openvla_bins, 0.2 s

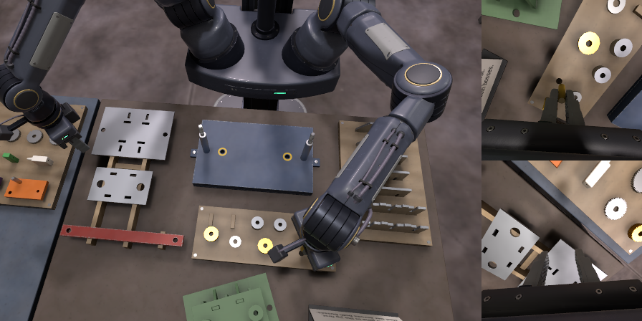R -400 -49 805, 6 37 93, -64 -70 32, 40. L 144 188 718, 1 40 91, -34 -86 38, 11. Base. Camera 801, -2 -40 -91

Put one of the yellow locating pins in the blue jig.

128 128 128 128 128 128 93 126 100 131 128 128 128 1 128 128 128
